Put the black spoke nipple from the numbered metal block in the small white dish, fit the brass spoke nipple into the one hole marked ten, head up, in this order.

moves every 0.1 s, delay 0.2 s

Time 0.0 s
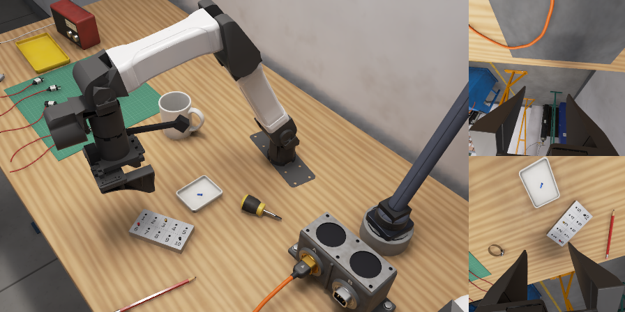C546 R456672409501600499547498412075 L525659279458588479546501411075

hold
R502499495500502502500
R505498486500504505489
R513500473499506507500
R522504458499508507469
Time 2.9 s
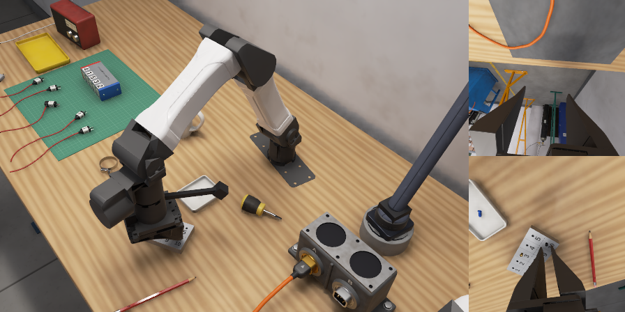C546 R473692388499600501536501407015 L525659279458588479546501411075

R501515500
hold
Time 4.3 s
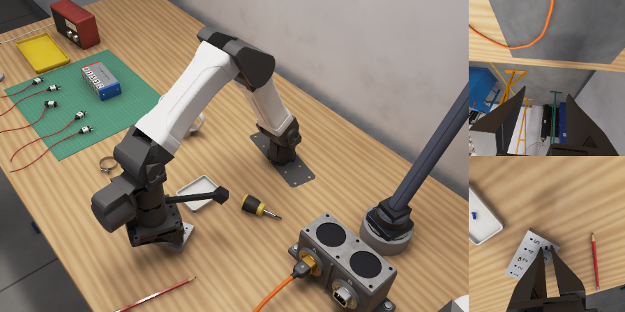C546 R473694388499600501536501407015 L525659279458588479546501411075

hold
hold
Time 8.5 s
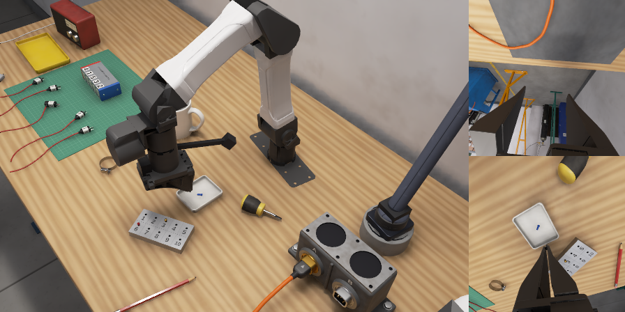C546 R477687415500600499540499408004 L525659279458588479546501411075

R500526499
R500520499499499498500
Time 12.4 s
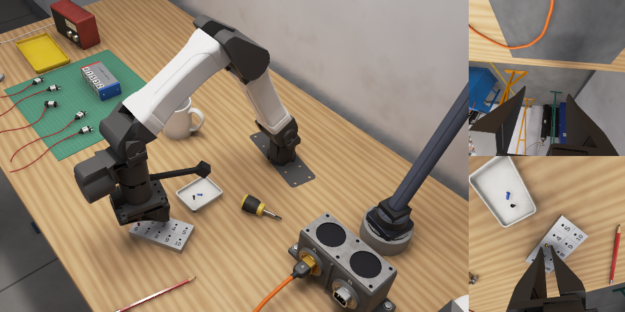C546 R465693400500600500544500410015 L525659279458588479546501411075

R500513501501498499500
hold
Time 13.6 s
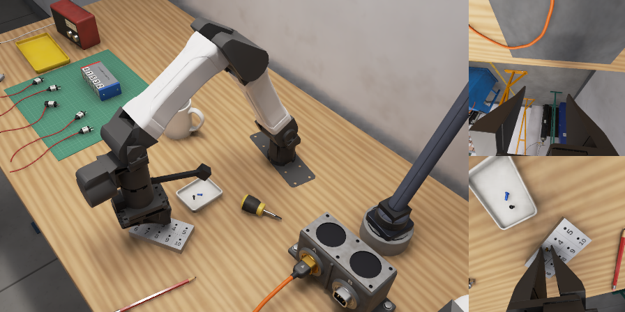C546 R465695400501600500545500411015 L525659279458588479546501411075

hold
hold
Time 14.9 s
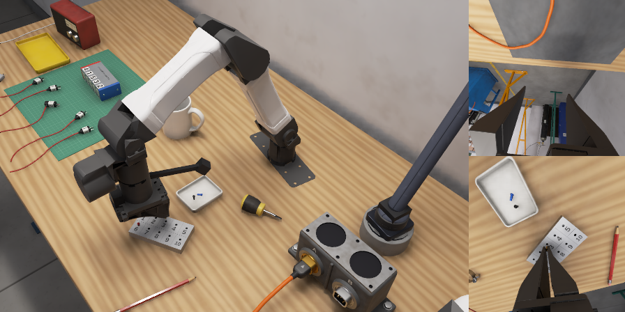C546 R466690400501600501545500411005 L525659279458588479546501411075

R503478489498503504500
R505478477496504506500
R506480467494505508500
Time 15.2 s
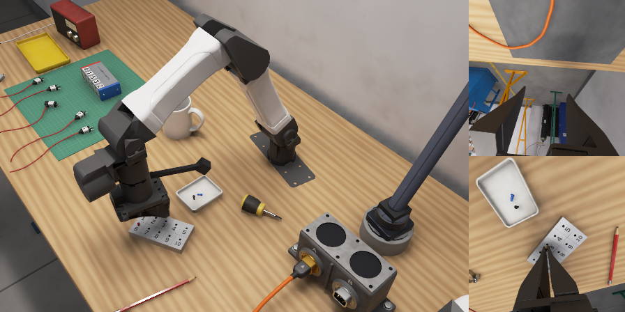C546 R466690400502600501545500411005 L525659279458588479546501411075

R510490465495505506500
R512500468498505503500
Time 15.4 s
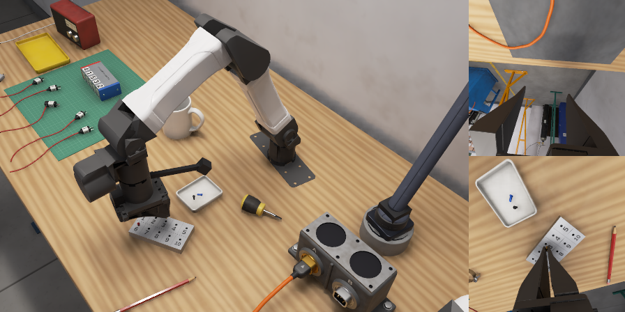C546 R466689399501600501544500410005 L525659279458588479546501411075

R509505473499504503500
R504508477499503504500
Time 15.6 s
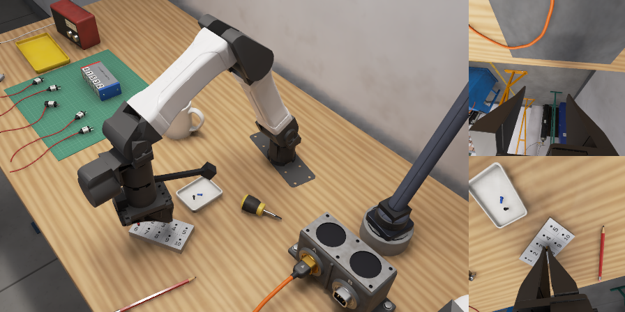C546 R469688394500600499544500410005 L525659279458588479546501411075

R502514485501502503500
R501520492502502502500
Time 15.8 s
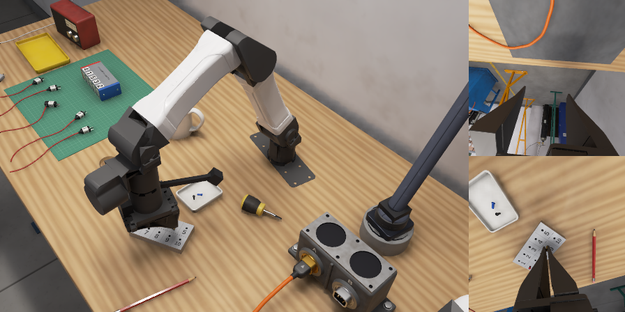C546 R472688391499600499543499410005 L525659279458588479546501411075

R500522498503502500500
R501522502
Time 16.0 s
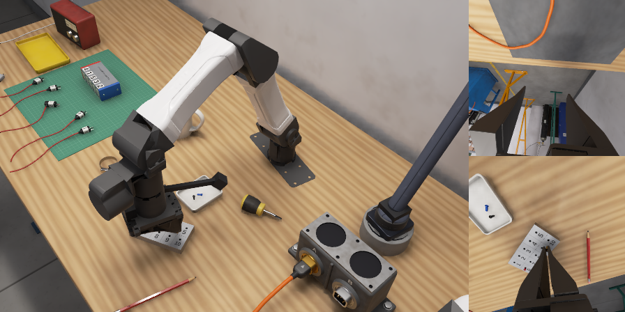C546 R473689388499600499543499410005 L525659279458588479546501411075

R502519503
R501514502503501500500
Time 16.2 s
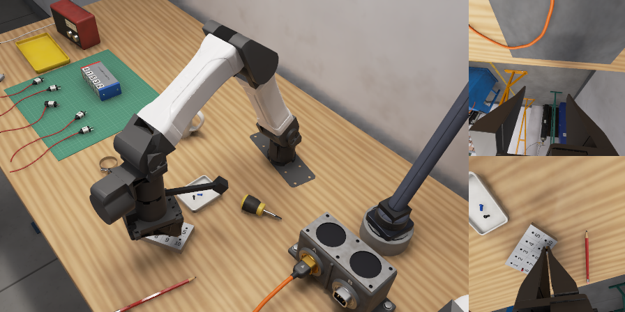C546 R473690387498600499543500410005 L525659279458588479546501411075

R500507500501501500500
R499502499500501501500
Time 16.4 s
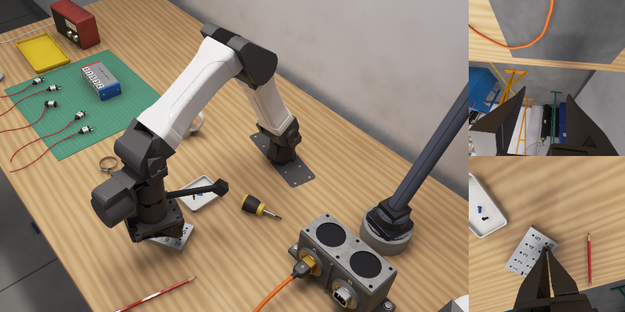C546 R473692388499600500542500409005 L525659279458588479546501411075

hold
R499501498
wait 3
R499502498500502501500
R499503498500504500500
R499506499501504500500
R500509500502503499500
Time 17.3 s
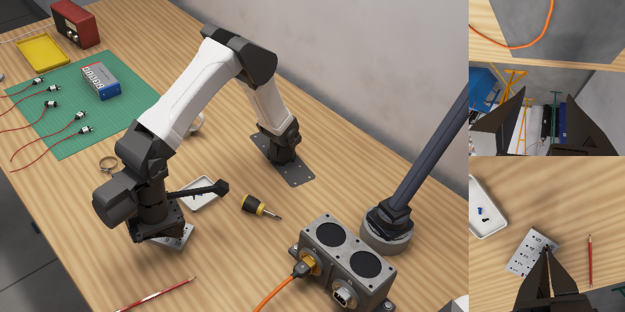C546 R474692388499600500542500409005 L525659279458588479546501411075

R500511500503502498500
R501512501503501498500
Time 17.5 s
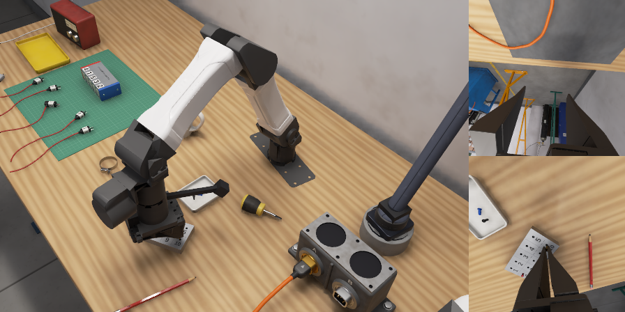C546 R474692388499600500541500409005 L525659279458588479546501411075

R501513501
R500512500503501498500
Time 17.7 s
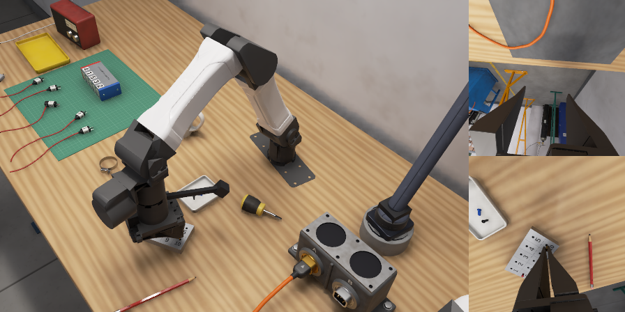C546 R474692388499600500541500409005 L525659279458588479546501411075

R500510500
R500511500
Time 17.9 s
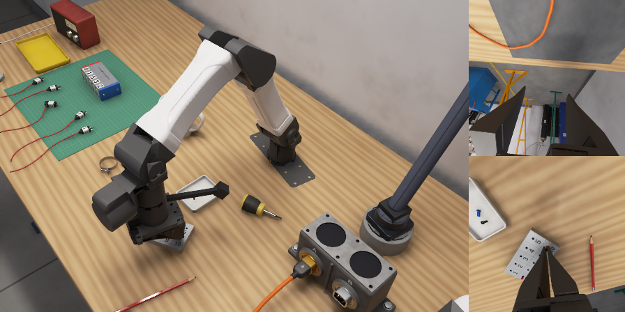C546 R474693388501600501541501409005 L525659279458588479546501411075

R500513500
R500516500502501499500
R500516501
R501515501
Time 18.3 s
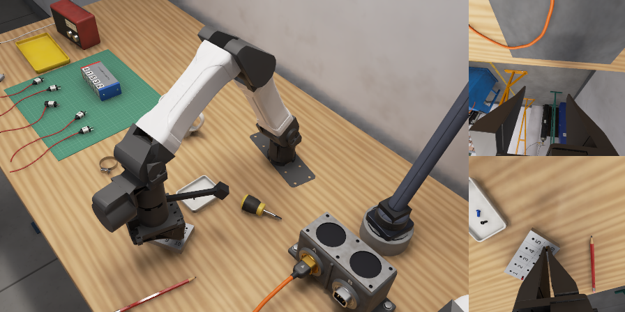C546 R474694388501600501541501409005 L525659279458588479546501411075

R501513501502501499500
hold
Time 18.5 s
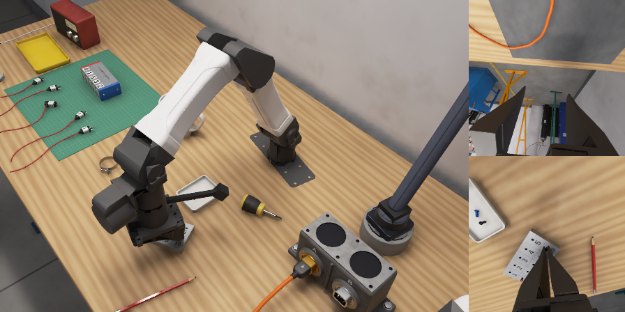C546 R474695388501600502541501409005 L525659279458588479546501411075

hold
R502511502502501499510
R502508503
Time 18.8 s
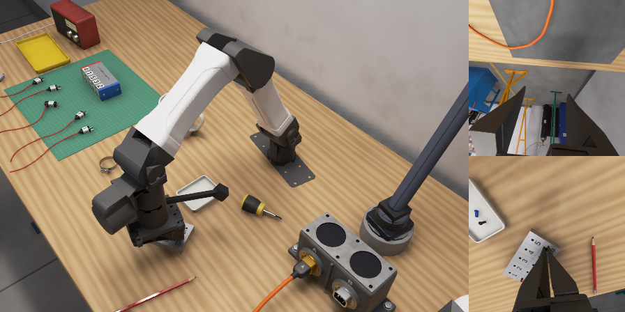C546 R474695388501600502541501409005 L525659279458588479546501411075

R503493503
R503476502501501500500
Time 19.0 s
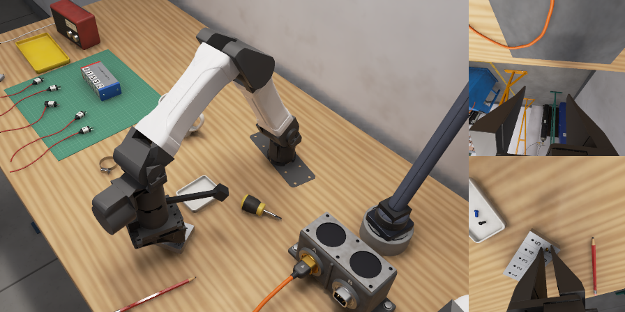C546 R474695388501600502541501409015 L525659279458588479546501411075

R505464504
R506452505501501499526
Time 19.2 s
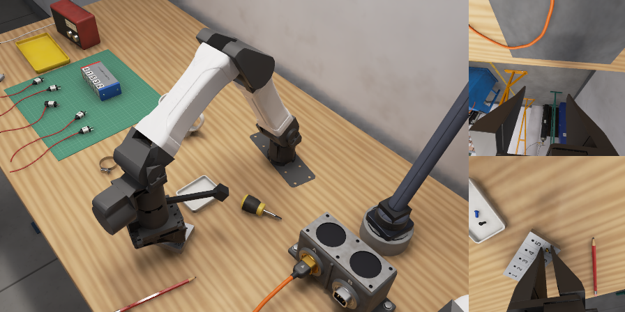C546 R474695389501600502541501409015 L525659279458588479546501411075

R507442509499500499500
R511435514498499498536
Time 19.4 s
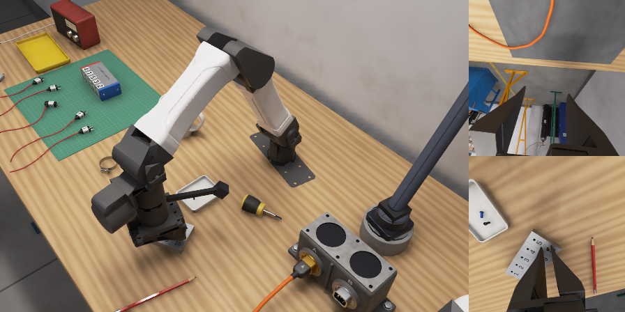C546 R475692389502600503541502409025 L525659279458588479546501411075

R515434520497499498500
R518437523497498498513
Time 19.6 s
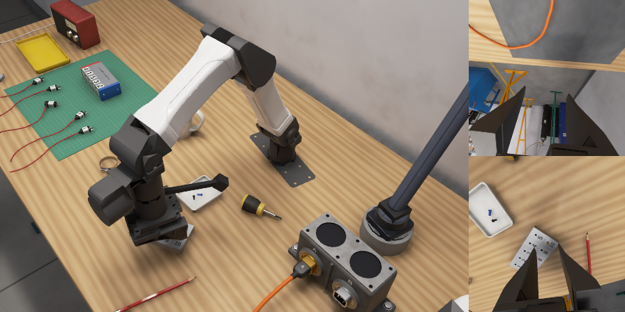C546 R474686389502600503541502409051 L525659279458588479546501411075

R516448522497498499500
R513460517497499500500
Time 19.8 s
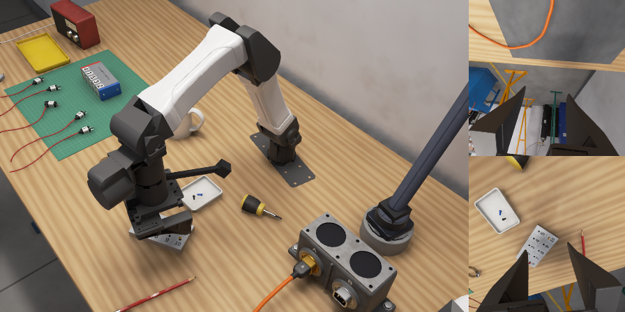C546 R476678391502600501541500409075 L525659279458588479546501411075

R508473510497499500500
R504482505497499500500
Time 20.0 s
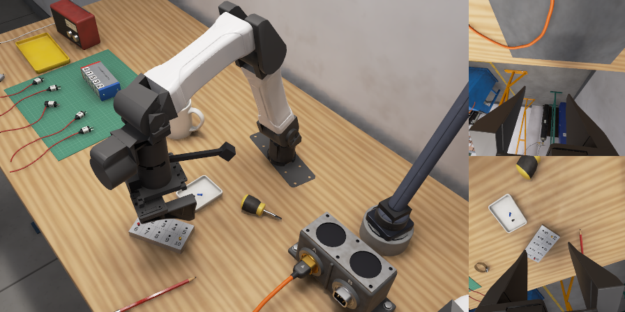C546 R477671394501600500541500409075 L525659279458588479546501411075

R501487502
hold
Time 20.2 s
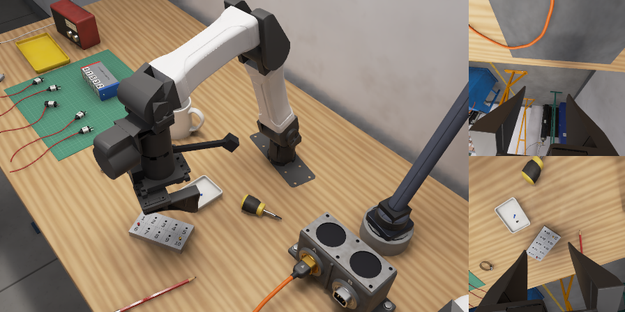C546 R479668395501600500541499409075 L525659279458588479546501411075

hold
hold
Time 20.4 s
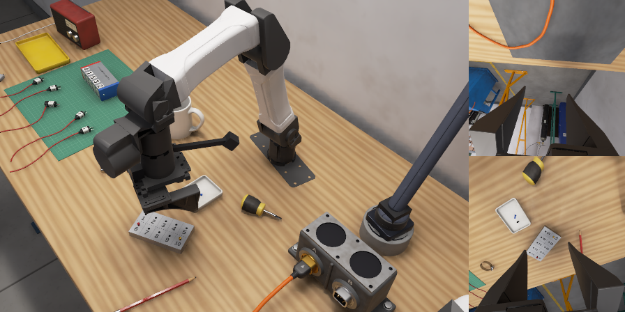C546 R479668395502600500541499409075 L525659279458588479546501411075

hold
hold
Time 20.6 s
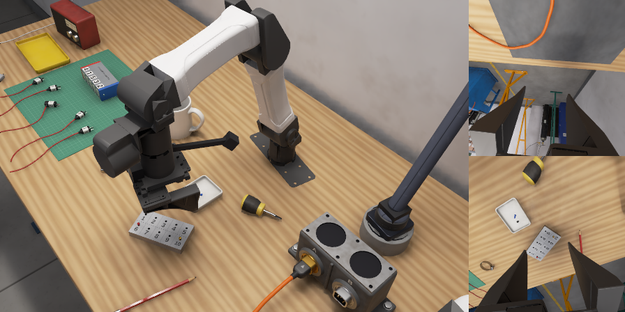C546 R478668395502600500541499409075 L525659279458588479546501411075

hold
hold
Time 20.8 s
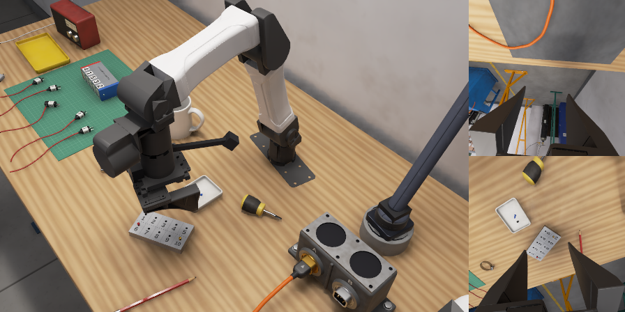C546 R478668395502600500541499409075 L525659279458588479546501411075

hold
hold
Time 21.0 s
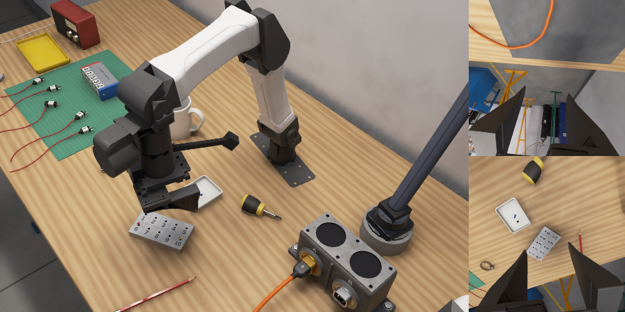C546 R478668395502600500541499409075 L525659279458588479546501411075

done
